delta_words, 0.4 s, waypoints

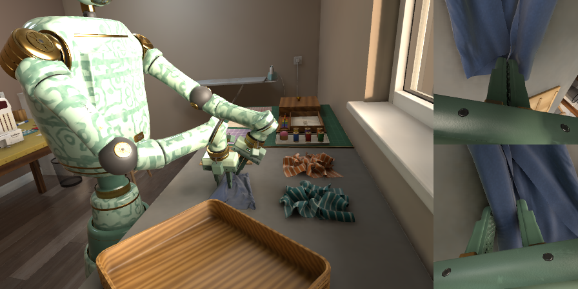R -9 438 856, 8 97 24, 95 0 -30, 27. L 39 433 945, -48 86 15, -82 -51 25, 2. Base. Camera 454, -3 33 95, 100 8 0

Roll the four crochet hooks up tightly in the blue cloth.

R right 0 close 2 L right 0 tipaway 0 open 15 B500500500
